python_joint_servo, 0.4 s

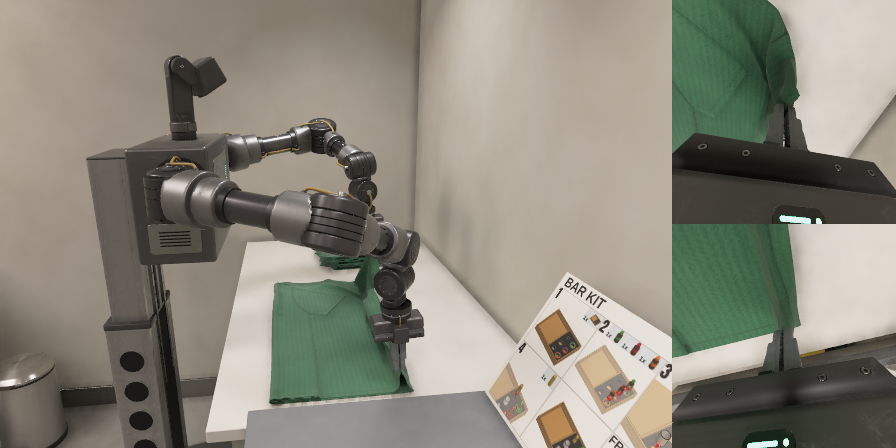R joints 89 38 -113 94 -63 -6 -126, 540 -307 867, 7 0 -100, 100 2 7, 2. L joints 100 24 -113 98 -69 1 73, 552 196 959, 9 1 -100, 100 1 9, 4. Torso joints 783. Base. Camera 315 -1234 1470, 9 96 -27, 100 -10 -2
right.servo_j([1.549, 0.666, -1.980, 1.642, -1.108, -0.103, -2.191])
right.gripper.move(0.002)
left.servo_j([1.745, 0.427, -1.970, 1.713, -1.206, 0.025, 1.283])
left.gripper.move(0.004)
torso.move(0.783)
base.move(0.000, 0.000, 0.000)

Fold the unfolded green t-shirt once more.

right.servo_j([1.518, 0.582, -1.995, 1.438, -1.108, 0.009, -2.288])
right.gripper.move(0.000)
left.servo_j([1.700, 0.320, -2.036, 1.369, -1.160, 0.165, 1.072])
left.gripper.move(0.006)
